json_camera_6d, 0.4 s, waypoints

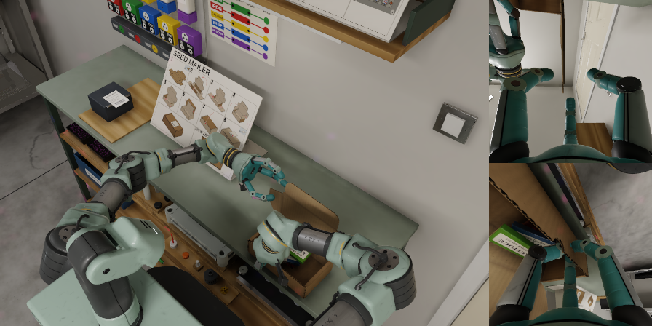R 63 264 1221, -6 46 89, -97 -23 5, 0, tips 0 -6 145, 8 5 146, -5 2 145. L 94 62 1237, 77 46 -44, 52 -6 85, 60, tips 0 38 147, 33 -19 147, -33 -19 147. Base. Camera 1106, 0 -69 -72
{"right": {"position": [0.063, 0.264, 1.221], "rotation": [-0.230, 0.858, -0.459, -0.971, -0.231, 0.055], "gripper": 0.000, "thumb": [0.000, -0.006, 0.145], "index": [0.008, 0.005, 0.146], "middle": [-0.005, 0.002, 0.145]}, "left": {"position": [0.094, 0.062, 1.237], "rotation": [-0.362, 0.887, 0.286, 0.524, -0.060, 0.850], "gripper": 0.060, "thumb": [0.000, 0.038, 0.147], "index": [0.033, -0.019, 0.147], "middle": [-0.033, -0.019, 0.147]}, "base": [0.000, 0.000, 0.000]}

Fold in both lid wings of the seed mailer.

{"right": {"position": [0.063, 0.263, 1.220], "rotation": [-0.231, 0.859, -0.457, -0.971, -0.231, 0.056], "gripper": 0.040, "thumb": [0.000, 0.021, 0.125], "index": [-0.027, -0.015, 0.112], "middle": [0.028, -0.016, 0.112]}, "left": {"position": [0.129, 0.084, 1.215], "rotation": [-0.339, 0.870, 0.358, 0.572, -0.111, 0.812], "gripper": 0.045, "thumb": [0.000, 0.032, 0.146], "index": [0.027, -0.016, 0.146], "middle": [-0.027, -0.016, 0.146]}, "base": [0.000, 0.000, 0.000]}
